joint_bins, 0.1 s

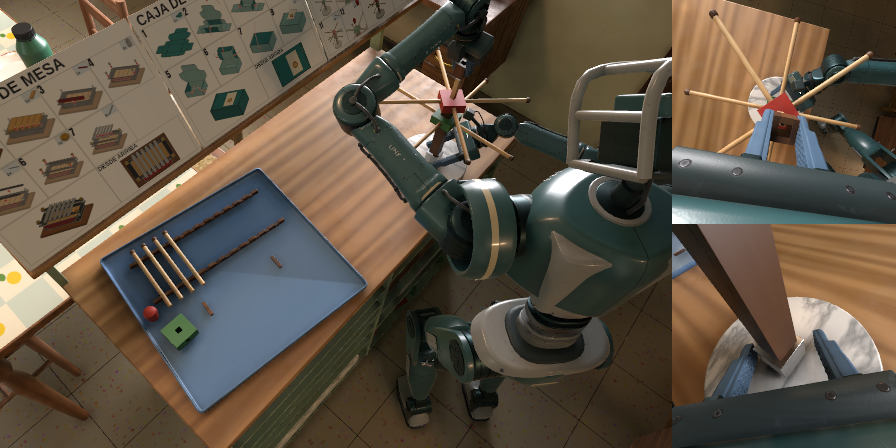R joints 51 13 -68 70 98 -45 -59, 497 119 860, 3 85 -52, 100 -4 0, 67. L joints 100 36 -70 94 -84 96 12, 496 117 1171, 22 -25 -94, -74 -67 0, 25. Torso joints 411. Base. Camera -382 544 1916, 53 -10 -84, -11 -99 4

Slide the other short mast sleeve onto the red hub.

128 128 128 128 128 128 128 154 127 129 128 130 127 127 130 0 128 128 128 128
